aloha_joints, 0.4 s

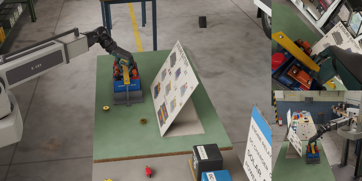R joints -18 90 100 -30 -66 46, 701 134 135, -4 -9 -100, 92 -39 0, 22, tips 15 28 122, 23 65 123, 7 65 123, -8 28 64, -17 31 56. Torso joints 701. Base. Camera 81 -1218 949, 38 76 -54, 88 -47 -5
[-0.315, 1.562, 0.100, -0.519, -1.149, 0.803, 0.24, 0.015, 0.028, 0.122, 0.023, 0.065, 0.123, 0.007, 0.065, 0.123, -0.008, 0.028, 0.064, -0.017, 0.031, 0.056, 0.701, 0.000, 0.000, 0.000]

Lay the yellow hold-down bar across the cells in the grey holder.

[-0.315, 1.548, 0.100, -0.522, -1.137, 0.811, 0.08, 0.017, 0.053, 0.112, 0.022, 0.053, 0.120, 0.005, 0.049, 0.116, -0.008, 0.029, 0.064, -0.017, 0.031, 0.057, 0.701, 0.000, 0.000, 0.000]
